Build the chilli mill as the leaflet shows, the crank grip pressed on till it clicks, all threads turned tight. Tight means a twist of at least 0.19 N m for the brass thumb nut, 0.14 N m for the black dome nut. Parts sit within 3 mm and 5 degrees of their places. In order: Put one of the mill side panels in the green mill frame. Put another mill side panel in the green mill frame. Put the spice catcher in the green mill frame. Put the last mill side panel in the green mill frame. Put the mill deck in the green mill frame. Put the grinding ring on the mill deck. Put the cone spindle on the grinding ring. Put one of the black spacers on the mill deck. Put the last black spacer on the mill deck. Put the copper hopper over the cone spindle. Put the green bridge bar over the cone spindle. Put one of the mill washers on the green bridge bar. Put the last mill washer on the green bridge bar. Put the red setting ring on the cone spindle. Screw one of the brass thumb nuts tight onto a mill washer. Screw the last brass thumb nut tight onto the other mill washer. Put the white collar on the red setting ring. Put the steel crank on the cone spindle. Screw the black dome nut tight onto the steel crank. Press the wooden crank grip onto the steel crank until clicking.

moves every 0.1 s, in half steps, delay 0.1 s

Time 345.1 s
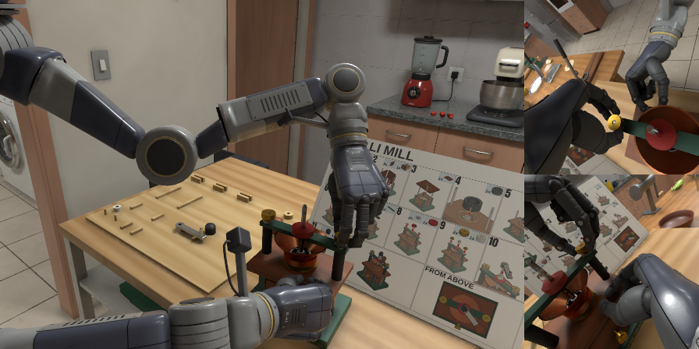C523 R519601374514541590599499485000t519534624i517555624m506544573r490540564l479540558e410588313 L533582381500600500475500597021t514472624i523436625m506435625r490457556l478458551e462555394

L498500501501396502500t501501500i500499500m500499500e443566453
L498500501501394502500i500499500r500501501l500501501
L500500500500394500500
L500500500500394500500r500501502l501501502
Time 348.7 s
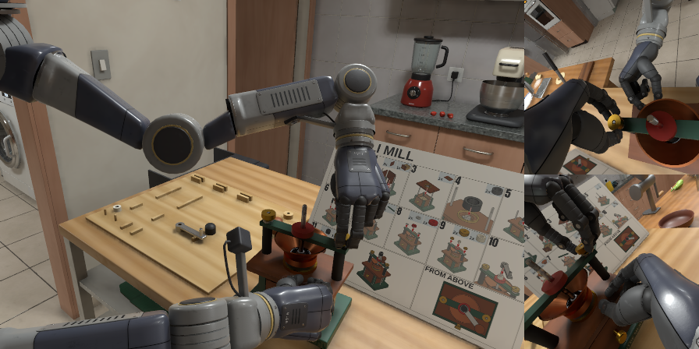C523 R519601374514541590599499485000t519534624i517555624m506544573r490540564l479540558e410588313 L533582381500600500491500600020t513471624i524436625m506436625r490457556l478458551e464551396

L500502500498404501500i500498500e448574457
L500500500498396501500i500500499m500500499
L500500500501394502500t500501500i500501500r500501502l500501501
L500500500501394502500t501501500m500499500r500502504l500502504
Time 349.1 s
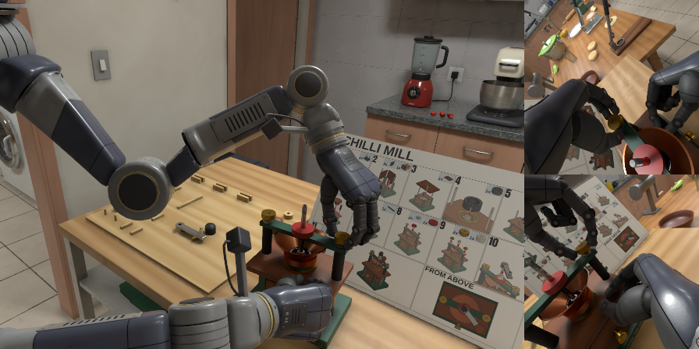C523 R519601374514541590599499485000t519534624i517555624m506544573r490540564l479540558e411588313 L532582381500600500426500567022t514472624i524434625m506435625r490457556l478458551e453567387

L500498500500394500500i500499501r500501503l501503504
L500498500500394500500t501501500
L502500499500394500500r500500502l501501502e483500454
L502500499501394502500
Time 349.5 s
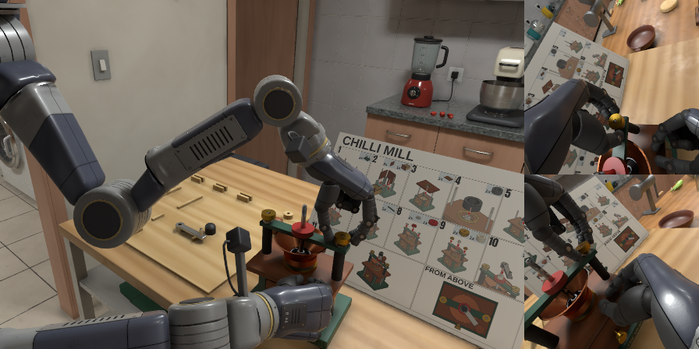C523 R519601374514541590599499485000t519534624i517555624m506544573r490540564l479540558e411588313 L532582381500600499400500492024t515473624i524433626m506434625r490458559l478461555e443574379

L502500499501396502500r500500502l501500502
L502500499501394502500t500499500i500502500r500501506l500500504
L500500500501394502500t501494499i500504499m500502499r500501504l500500503
L500498500501414502500t501490498i499505499m500504499r500501500l500499499
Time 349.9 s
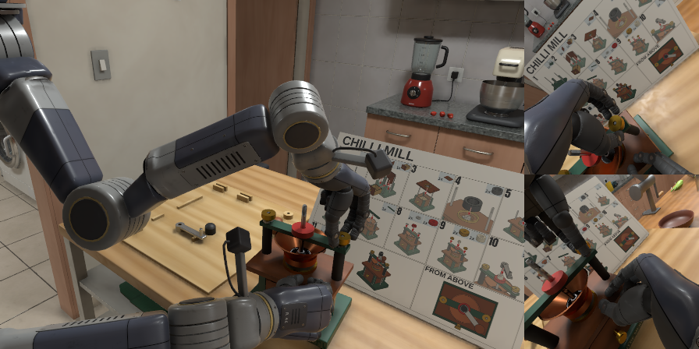C523 R519601374514541590599499485000t519534624i517555624m506544573r490540564l479540558e411588313 L533582381500600499437500423025t514474624i524434626m506434625r490459564l479461558e445569370

Lt502487497i499505498m500505498r500500497l501499497
L501500502500512500500
L500500504500562500500t502489497i500504499m500503499r500500497l501499498
L500500504498596501500l501499498
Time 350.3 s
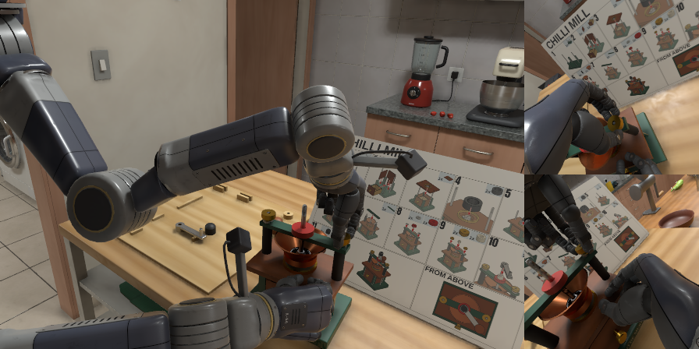C523 R519601374514541590599499485000t519534624i517555624m506544573r490540564l479540558e411588313 L533582380501600500449500414018t514471624i523438624m506437624r490460562l479460556e449564367

L500500504500608500500r500500497l500500498
L499500503500608500500r500499497l500500498
L501500502500608500500t499490497l500500498
L501500502500610500500r500499498l500499498
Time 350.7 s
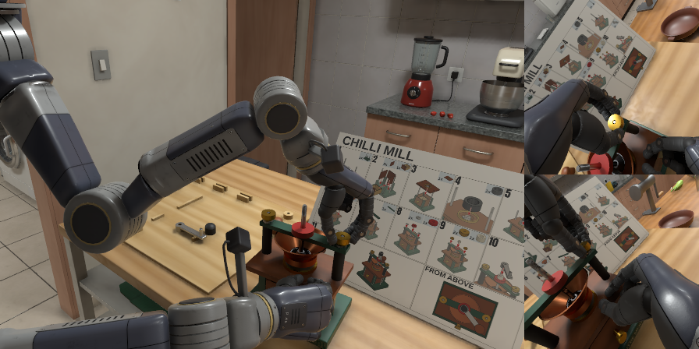C523 R519601374514541590599499485000t519534624i517555624m506544573r490540564l479540558e411588313 L532582381499600500403499475018t516470624i524437625m506437624r490459559l479460553e443573374

L501500502499610498500r500499498
L501500502499608498500e537476538
L501500502499608498500
L500500500499610498500t498491498r500499499l500499499
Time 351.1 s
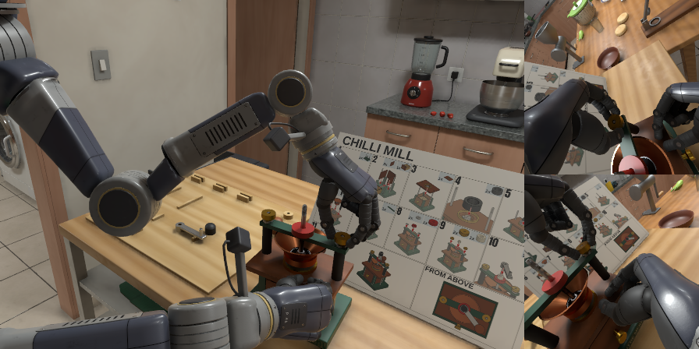C523 R519601374514541590599499485000t519534624i517555624m506544573r490540564l479540558e411588313 L533582381499600500410499544018t516470624i524437625m506437624r490458557l478459552e448572383

L500498500499610498500
L498498501497604499500
L499498503497590499500
L500498500500578500500
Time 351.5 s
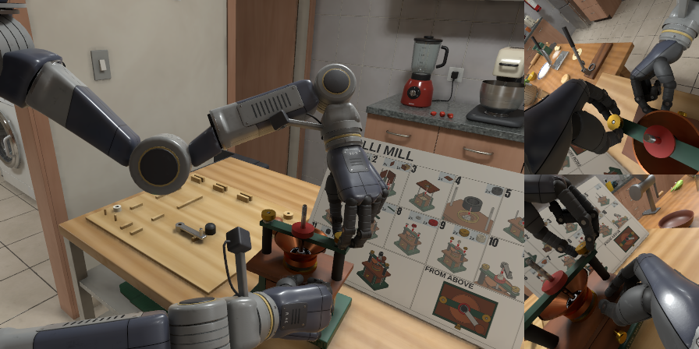C523 R519601374514541590599499485000t519534624i517555624m506544573r490540564l479540558e411588313 L533582381500600500478500598018t515469624i524437625m506436624r490457556l478458551e460559393

L498500501500556500500
hold
Li499505499m500505499
L498498501500500500500
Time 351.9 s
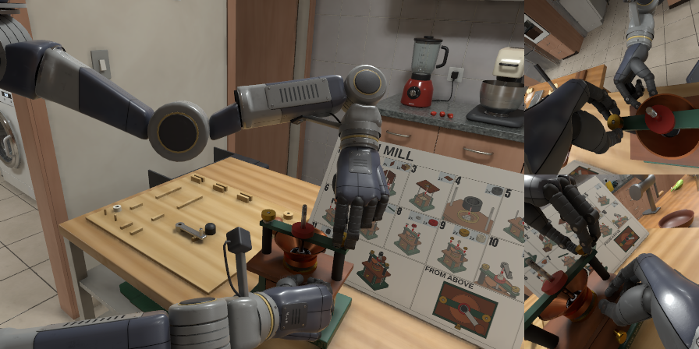C523 R519601374514541590599499485000t519534624i517555624m506544573r490540564l479540558e410588313 L532582381500600500511500599018t514469624i524437625m506436624r490457556l478458551e466546397

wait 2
Lt500496499i500502499m500502499
L498500501500498500500t500501500i500499500m500499500
L500500500500476500500t500502500i500498500m500498500
L500500500500442500500t500502500i500498500m500498500e468566475
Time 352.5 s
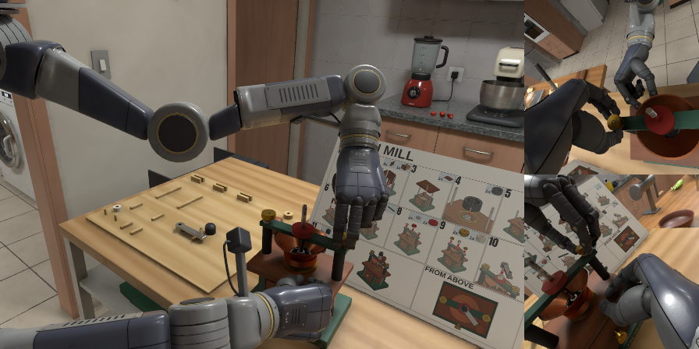C523 R519601374514541590599499485000t519534624i517555624m506544573r490540564l479540558e410588313 L532582381500600500508500600020t514470624i524436625m506435625r490457556l478458551e466546397

L498500501500422500500
L498502501500410500500
L500500500500400500500
L500500500500394500500r500500501l500500501
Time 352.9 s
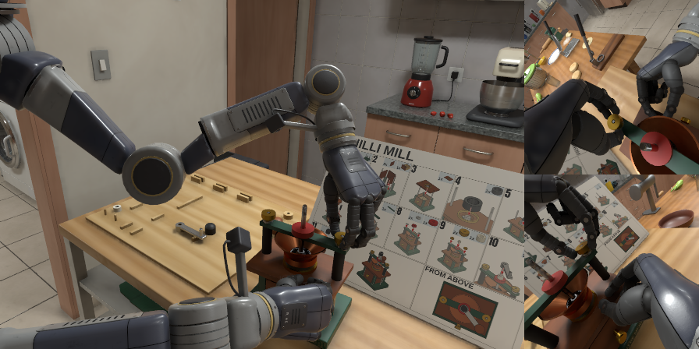C523 R519601374514541590599499485000t519534624i517555624m506544573r490540564l479540558e411588313 L532583381500600500448500585023t514472624i524434625m506434625r490457556l478458551e457562391

L501498502498394501500t500501500i500499500r500500503l500502504e448546454
L501498502498394501500
L500500500501394502500r500501502l501501502
L501500497501394502500r500500502l501501502
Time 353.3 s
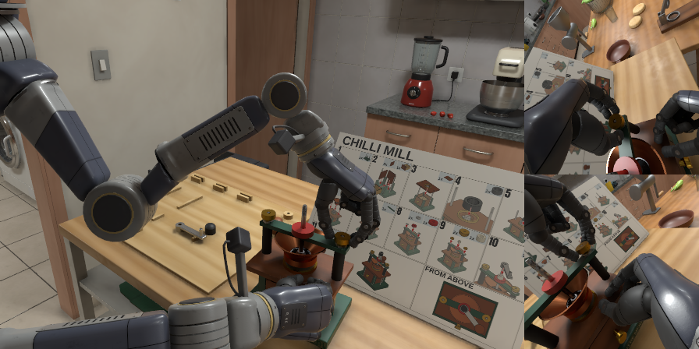C523 R519601374514541590599499485000t519534624i517555624m506544573r490540564l479540558e411588313 L533582381500600499405500530024t514472624i524434625m506434625r490458558l478460554e446573382

L502500499500394500500t501501500r500500502l501501504
L502500499501394502500r500500502
L500500500501394502500t501496500i500504500m500504500r500502506l500500504
L500500500501394502500t500499500
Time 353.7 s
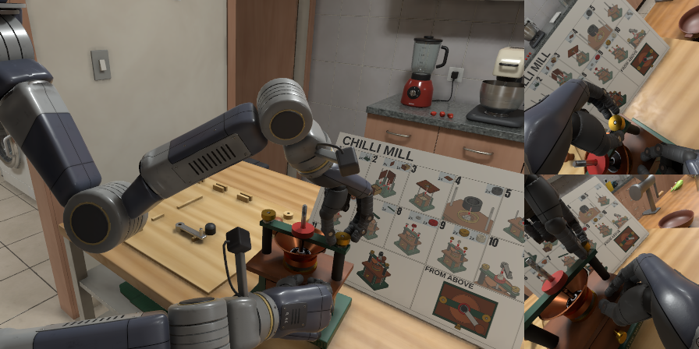C523 R519601374514541590599499485000t519534624i517555624m506544573r490540564l479540558e411588313 L533582381500600499418499443025t515474624i524433625m506434625r490458561l479461558e443572373

L502500499501402502500t501500500i500502500m500501500
L500498500501440502500t501496499r499500500l501500500
L500498500501490502500t501491498i499501499m500501499r500500497l501500497
L499500503498544501500t502488497i499503498m500503498r500500497
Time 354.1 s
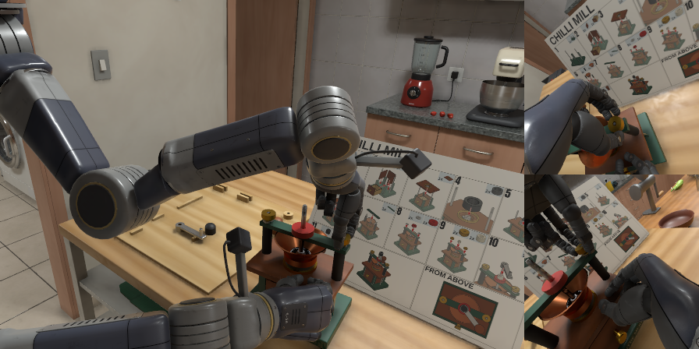C523 R519601374514541590599499485000t519534624i517555624m506544573r490540564l479540558e411588313 L533582381500600500460500408022t514473624i524436625m506436625r490460566l479461560e450562367

L499500503498586501500i499503499r500500497
L499500503500604500500t501489497i500503499m500503499r500500497l500500497
L499500503501608497500t498490498
L499498503501608497500i500504499r500500497e486524534
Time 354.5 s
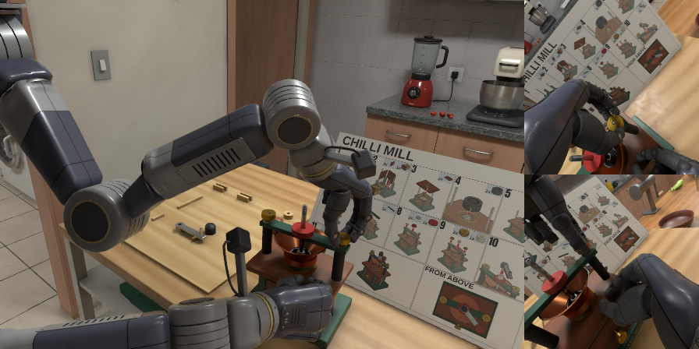C523 R519601374514541590599499485000t519534624i517555624m506544573r490540564l479540558e411588313 L533583381499600499414499449018t517470624i523437624m506438624r490460561l479461556e445571372

L499498503499608498500t497491498r500500497l501499498
L499500503499608498500l501499498
L499500503499608498500r500499498l500499498
L501500502499608498500
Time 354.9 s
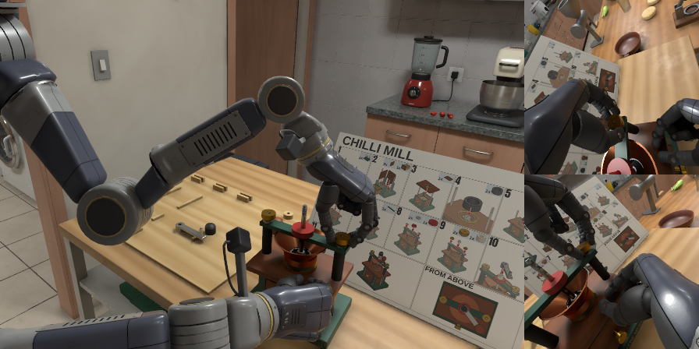C523 R519601374514541590599499485000t519534624i517555624m506544573r490540564l479540558e411588313 L532583381499600500404499527017t517469624i524437625m506437624r490460558l479460553e444574380

L501498502499610498500e553454540
L500498500499610498500t496493498i499505499r499499499l500499499
L498498501499606498500
L498498501499596498500
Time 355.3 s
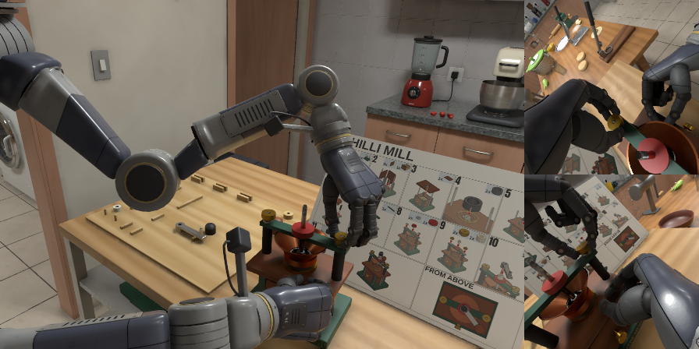C523 R519601374514541590599499485000t519534624i517555624m506544573r490540564l479540558e411588313 L533583381500600500445499584017t517469624i524437625m506437624r490459557l479459552e455564389

L498498501497584499500m500504499r500499499
L498498501498568501500
L498500501500536500500
hold
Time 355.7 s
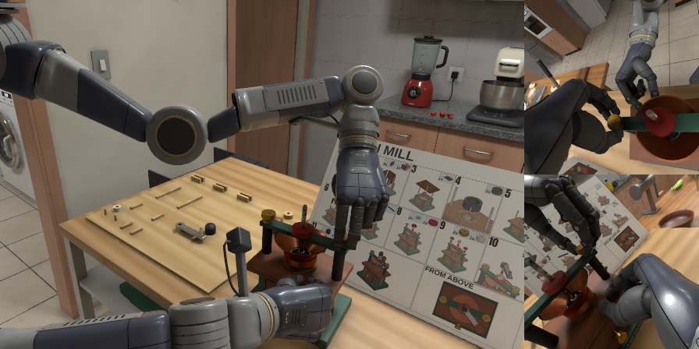C523 R519601374514541590599499485000t519534624i517555624m506544573r490540564l479540558e411588313 L533583381499600500506500600017t516469624i524437625m506437625r490458556l478458552e466547397

hold
hold
Lt498495499i500503499m500503499
L501498502500492500500t500499500i500501500m500501500
L501498502500462500500t500501500i500499500m500499500
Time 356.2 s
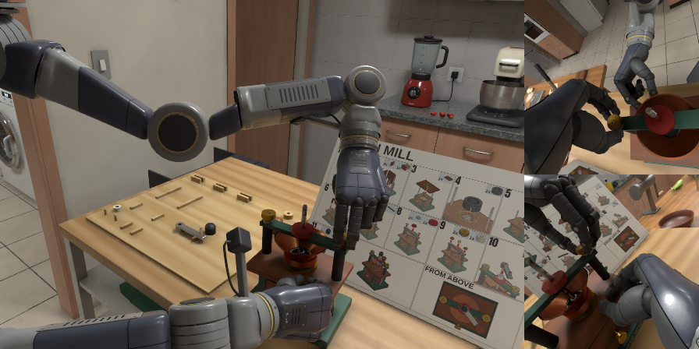C523 R519601374514541590599499485000t519534624i517555624m506544573r490540564l479540558e410588313 L533582381500600500510500600017t515469624i524437625m506437625r490458556l478458551e466546397

L500500500500434500500t500502500i500498500m500498500
L498500501500416500500
L498500501500404500500e449574456
L500500500500398500500
